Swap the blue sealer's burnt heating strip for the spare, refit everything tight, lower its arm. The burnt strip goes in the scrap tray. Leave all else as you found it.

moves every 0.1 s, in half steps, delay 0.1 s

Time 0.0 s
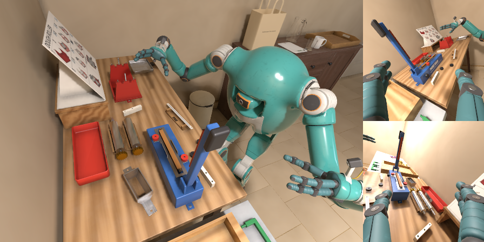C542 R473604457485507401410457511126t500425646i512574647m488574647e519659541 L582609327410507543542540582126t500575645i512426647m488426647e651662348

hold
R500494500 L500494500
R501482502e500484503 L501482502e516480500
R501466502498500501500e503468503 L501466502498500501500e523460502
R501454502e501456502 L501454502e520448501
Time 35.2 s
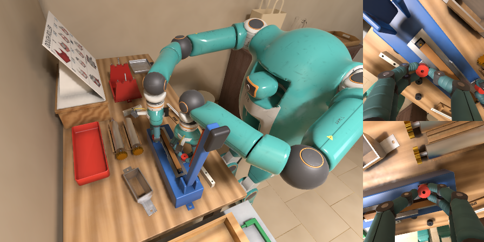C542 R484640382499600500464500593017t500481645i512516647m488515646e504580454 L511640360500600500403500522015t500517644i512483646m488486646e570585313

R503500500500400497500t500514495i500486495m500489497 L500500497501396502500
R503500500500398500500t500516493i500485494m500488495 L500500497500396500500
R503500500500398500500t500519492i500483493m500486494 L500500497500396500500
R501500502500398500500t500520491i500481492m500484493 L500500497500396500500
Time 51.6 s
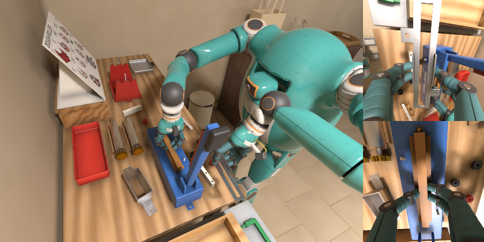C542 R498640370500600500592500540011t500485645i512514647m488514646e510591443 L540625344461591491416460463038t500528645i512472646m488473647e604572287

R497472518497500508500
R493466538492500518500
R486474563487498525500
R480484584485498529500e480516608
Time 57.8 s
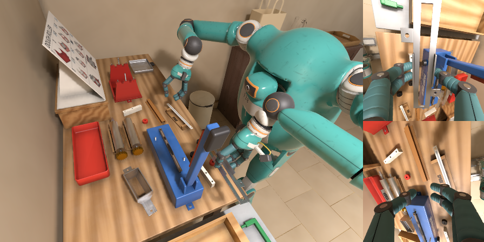C542 R496629434468593485591535521027t500477646i512522647m488522647e511581517 L542625341461591489418460458038t500528645i512472646m488473647e610572287

B516489565
B517488570
B518488572
B517488571
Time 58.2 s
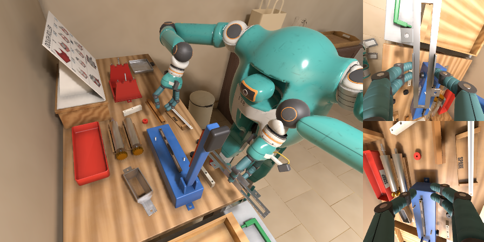C542 R487629412471593479586535538027t500477646i512522647m488522647e487581497 L551625330464591482428460443038t500528645i512472646m488473647e628572290

B516489567
B514490559
B512492550
B509494538
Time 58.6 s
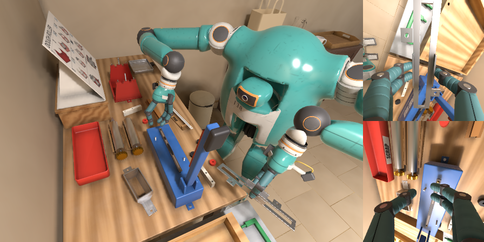C542 R483629385477593473575535556027t500477646i512522647m488522647e462581465 L563625319469591474443460428038t500528645i512472646m488473647e649572299

B506496525
B503498511
hold
hold
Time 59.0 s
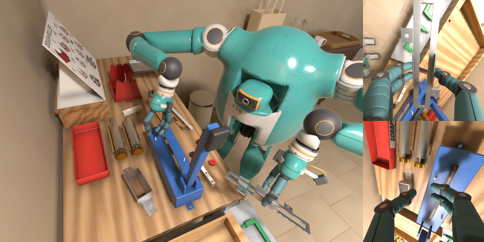C542 R483629377479593472571535561027t500477646i512522647m488522647e458581458 L568625316471592472447460425038t500528645i512472646m488473647e652572301

hold
hold
hold
R516498494506508492500
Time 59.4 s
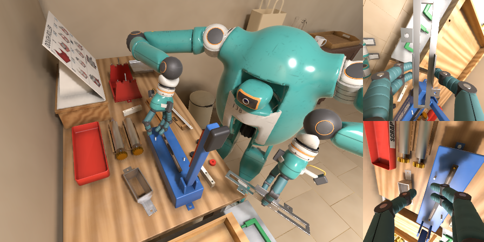C542 R483629378478593472572535560027t500477646i512522647m488522647e459581459 L567625317471592472447460425038t500528645i512472646m488473647e652572301

R532498488514518483500
R538498486517520480500
R536502487517520483500
R535508488517520483500
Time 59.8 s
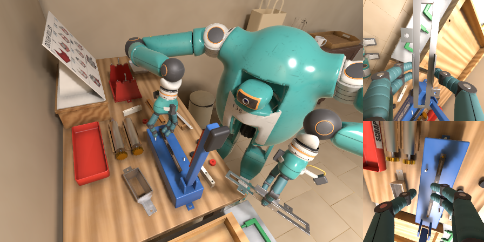C542 R491629375488598485583518553027t500477646i512522647m488522647e459585446 L567625317471592472447460425038t500528645i512472646m488473647e652572301

R532516488517522483500e506508452
R523524490518520484500e502496463
R512528495515518487500e503500476
R506518498509510492500
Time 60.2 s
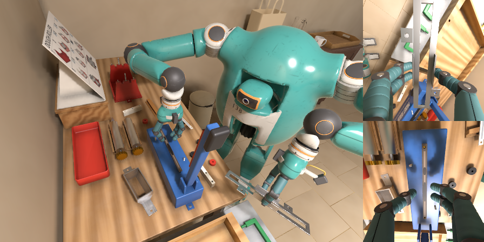C542 R496633374498600497591503542027t500477646i512522647m488522647e460586439 L567625317471592472447460425038t500528645i512472646m488473647e652572301

R502506499503504497500
R500500500
Li500513496m500513497
hold
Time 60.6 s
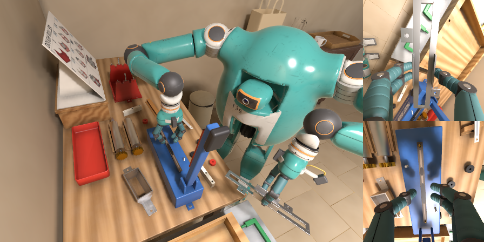C542 R497635374500600500592500539027t500477646i512522647m488522647e460587438 L567625317471591472447460425038t500528645i512472646m488473647e652572301

hold
R498516501t500501500i500499500m500499500
R498532501500498500500
R500534500
